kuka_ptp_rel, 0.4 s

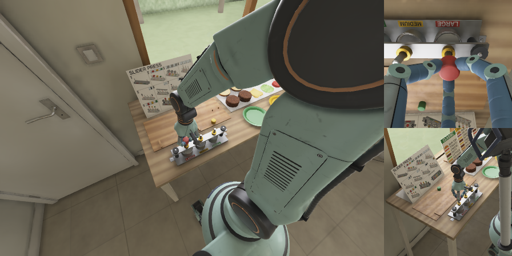R joints -7 1 134 0 37 -51, 313 44 141, 1 2 -100, 53 85 2, 21, tips 0 -17 145, 17 10 145, -16 10 146. Torso joints 289. Base. Head -30 55. Camera 34 174 670, 50 -29 -82, -50 -87 0

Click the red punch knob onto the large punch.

PTP_REL {A1 0.03, A2 1.36, A3 0.59, A4 0.01, A5 -1.96, A6 -0.05}
GRIP(35.3)
